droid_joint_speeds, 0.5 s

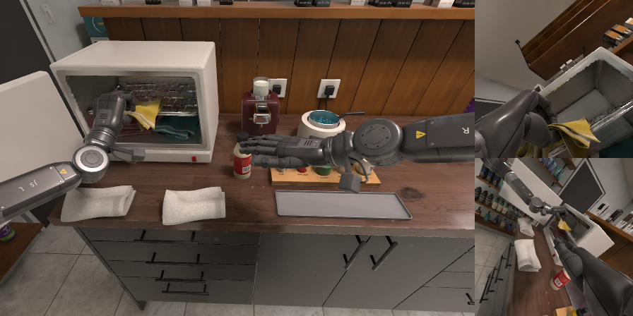R joints 128 45 -140 115 -26 7 129, 458 -89 1074, 17 30 -94, 47 81 34, 30, tips 56 104 74, 27 143 97, 4 153 102, -18 144 97, -40 123 85. L joints 69 56 -80 91 -53 -40 128, 676 296 1150, 95 -7 -31, -31 3 -95, 0, tips 9 -25 126, 20 -36 105, 5 -38 102, -10 -43 56, -22 -42 51. Torso joints 343. Base. Head 0 39. Camera 83 1 1445, 77 0 -64, 0 -100 0

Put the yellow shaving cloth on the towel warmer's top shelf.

[0.00, 0.00, 0.00, 0.00, 0.00, 0.00, 0.00, 0.69, 0.000, 0.000, 0.000, 0.000, 0.000, 0.000, 0.000, 0.000, 0.000, 0.000, 0.000, 0.000, 0.000, 0.000, 0.000, 0.02, -0.06, 0.01, -0.09, 0.03, 0.04, -0.02, 1.00, 0.000, 0.000, 0.000, 0.000, 0.000, 0.000, 0.000, 0.000, 0.000, 0.000, 0.000, 0.000, 0.000, 0.000, 0.000, 0.000, 0.000, 0.000, 0.000, 0.00, 0.00]
